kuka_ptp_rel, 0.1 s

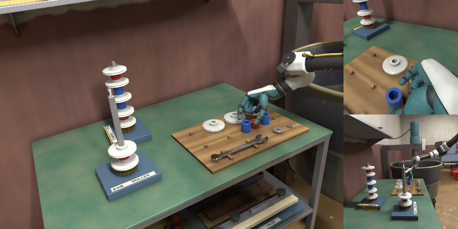R joints 4 51 66 99 -44 -10, 447 -501 55, 21 61 -76, 94 -33 0, 29, tips 14 17 124, 15 77 125, 6 43 74, -10 41 65, -21 39 60. Torso joints 412. Base. Camera 244 372 544, 44 -77 -46, -89 -45 -10

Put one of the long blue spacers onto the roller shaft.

PTP_REL {A1 0.10, A2 -0.45, A3 -0.05, A4 -0.44, A5 0.11, A6 0.00}
GRIP(28.5)
